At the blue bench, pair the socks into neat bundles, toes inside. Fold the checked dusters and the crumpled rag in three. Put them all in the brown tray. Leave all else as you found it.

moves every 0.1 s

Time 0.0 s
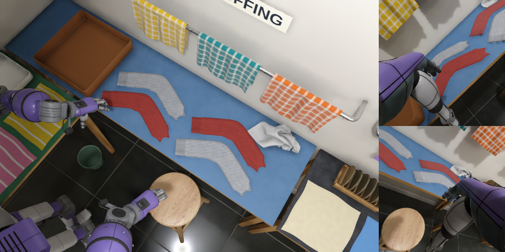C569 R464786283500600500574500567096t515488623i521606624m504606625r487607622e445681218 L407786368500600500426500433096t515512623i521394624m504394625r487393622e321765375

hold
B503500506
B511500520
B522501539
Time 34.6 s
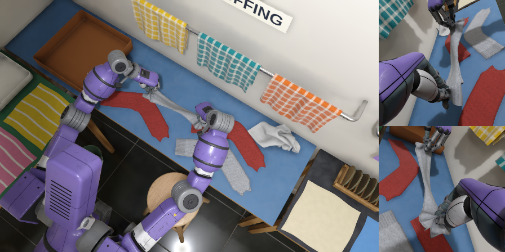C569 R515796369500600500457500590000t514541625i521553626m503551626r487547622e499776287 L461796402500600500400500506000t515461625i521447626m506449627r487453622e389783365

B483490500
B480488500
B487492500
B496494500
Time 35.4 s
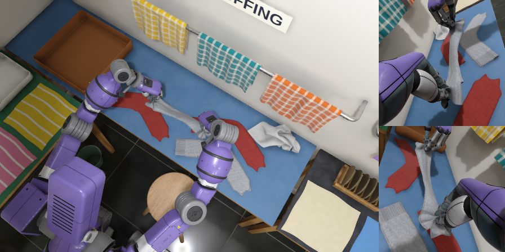C569 R519795358500600500457500590000t514541625i521553626m503551626r487547622e504776277 L466796391500600500400500506000t515461625i521447626m506449627r487453622e393783354

B499467500
B500466500
B500467500
B500471499
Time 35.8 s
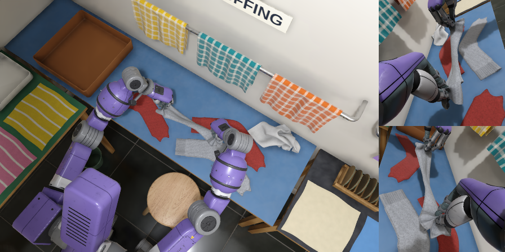C569 R531796350500600500457500590000t514541625i521553626m503551626r487547622e515776269 L477795383500600500400500506000t515461625i521447626m506449627r487453622e405783346

Li497526487 B500477499
B500484500
Lt505460478 B500492501
B501495500
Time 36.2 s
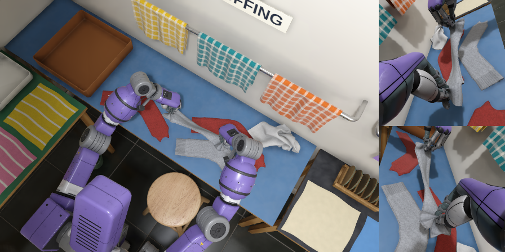C569 R537796345500600500457500590000t514541625i521553626m503551626r487547622e522776264 L484796379500600501400500506000t515461625i522447626m506449627r487453622e411783342

B503491499
B505482499
B507475500
B509470500
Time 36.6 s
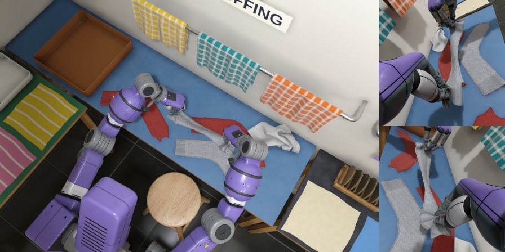C569 R543796343500600500457500590000t514541625i521553626m503551626r487547622e528776262 L489796377500600500400500506000t515461625i522447626m506449627r487453622e417783340

B509469499
B508472499
B506479499
B504488500
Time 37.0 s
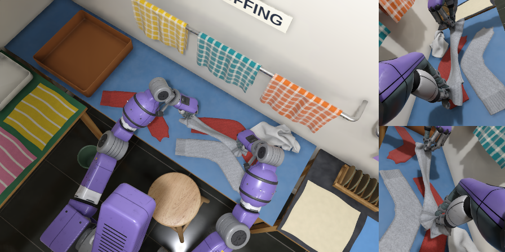C569 R555796339500600500458500591000t514541625i521553626m503551626r487547622e539776258 L501796373500600500400500506000t515461625i522447626m506449627r487453622e429783336

hold
hold
hold
hold
